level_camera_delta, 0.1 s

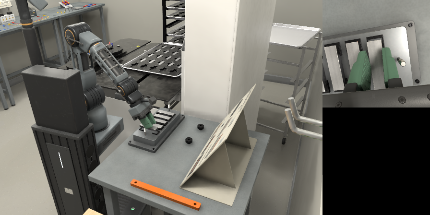R -70 674 1054, 47 84 -25, -47 0 -88, 21. Base. Camera 1660, -1 49 87, 100 3 0

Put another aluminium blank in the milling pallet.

R502506499500500500489 B500500500
